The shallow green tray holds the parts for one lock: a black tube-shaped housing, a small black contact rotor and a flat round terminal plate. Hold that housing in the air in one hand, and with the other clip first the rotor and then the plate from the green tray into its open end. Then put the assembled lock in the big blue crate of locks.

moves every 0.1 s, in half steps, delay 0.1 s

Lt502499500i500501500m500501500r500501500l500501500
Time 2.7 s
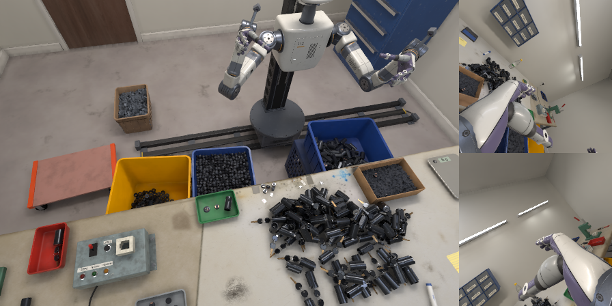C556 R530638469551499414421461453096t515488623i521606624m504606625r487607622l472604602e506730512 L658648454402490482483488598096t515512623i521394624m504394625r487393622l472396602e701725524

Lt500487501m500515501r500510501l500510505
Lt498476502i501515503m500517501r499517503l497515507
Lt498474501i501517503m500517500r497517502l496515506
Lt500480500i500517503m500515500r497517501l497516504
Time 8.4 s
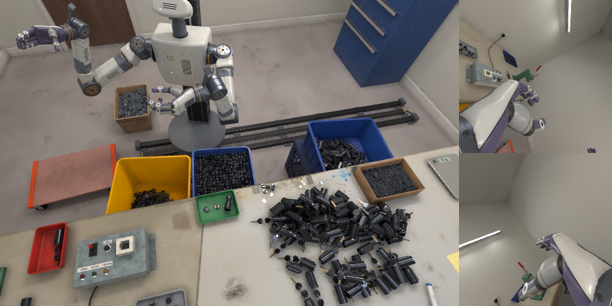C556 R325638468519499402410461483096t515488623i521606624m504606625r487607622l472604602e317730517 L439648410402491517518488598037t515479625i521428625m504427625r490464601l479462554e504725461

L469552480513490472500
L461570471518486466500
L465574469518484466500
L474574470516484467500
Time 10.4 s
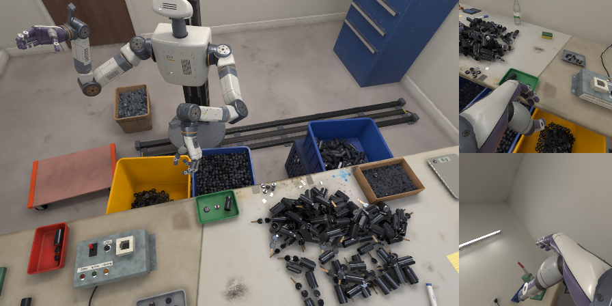C556 R325638468519499402410461483096t515488623i521606624m504606625r487607622l472604602e317730517 L458715379447577466425476562037t515479625i521427625m504427625r490464601l479462554e512720461

L583530480500468473500
L589518483499468474500
L592512486497468473500
L594512489496470474500
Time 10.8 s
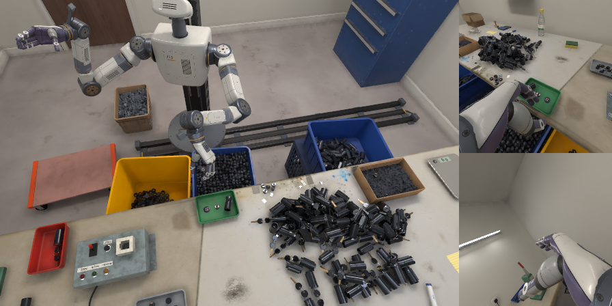C556 R325638468519499402410461483096t515488623i521606624m504606625r487607622l472604602e317730517 L476721375469585456411490544037t515479625i521427625m504427625r490464601l479462554e516719461

L596522490495468473500e529496506
L597538492495468473500
L593544493494470476500
L561532497497482484500
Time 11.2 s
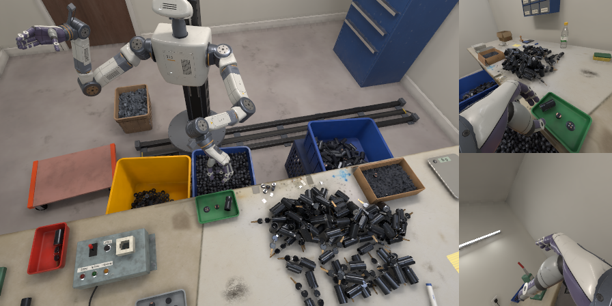C556 R325638468519499402410461483096t515488623i521606624m504606625r487607622l472604602e317730517 L496726373496586450403509524037t515479625i521427625m504427625r490464601l479462554e521719463

L526514499499492493500
hold
hold
hold
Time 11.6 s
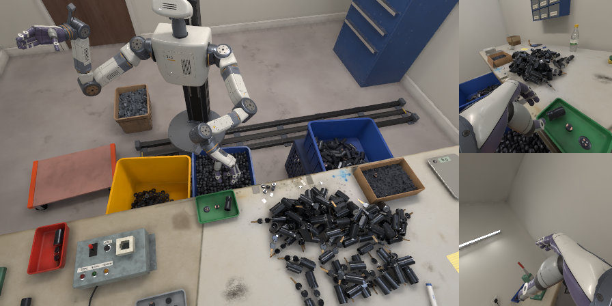C556 R325638468519499402410461483096t515488623i521606624m504606625r487607622l472604602e317730517 L502729373503586449403514518037t515479625i521427625m504427625r490464601l479462554e524721464

hold
L504520480500498500500
L505542461
L506558447500496500500
L505556448500496500500
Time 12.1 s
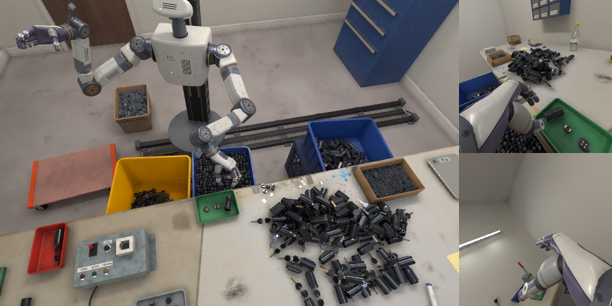C556 R325638468519499402410461483096t515488623i521606624m504606625r487607622l472604602e317730517 L503732369503586449402514517037t515479625i521427625m504427625r490464601l479462554e521721463

L505552458
L503548468
L500542479
L499536487
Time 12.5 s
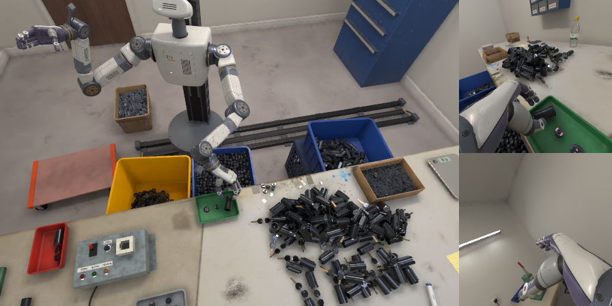C556 R325638468519499402410461483096t515488623i521606624m504606625r487607622l472604602e317730517 L504743361504586449402514515037t515479625i521427625m504427625r490464601l479462554e514722462

L496528493499498499500
L495524497
L493518498
L493514498
